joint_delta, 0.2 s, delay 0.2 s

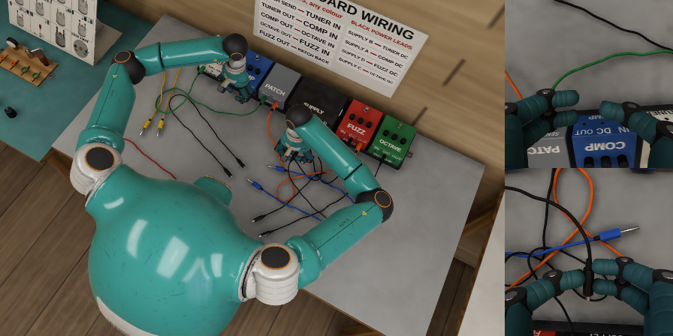R joints 78 45 -60 104 77 -100 -19, 442 -117 892, 0 -8 -100, -3 100 -8, 6, tips 0 -12 129, 12 11 130, -12 11 130. L joints 83 46 -58 87 -99 97 139, 527 148 935, 0 1 -100, 12 99 1, 20, tips 0 19 130, 12 -18 131, -12 -18 131. Torso joints 468. Base. Camera -135 -241 2087, 37 17 -91, 49 -87 4

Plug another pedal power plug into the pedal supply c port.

R564402453247452507347494t500506497i500496498m500495498 Lt500500500i500500500m500500500 B500500500
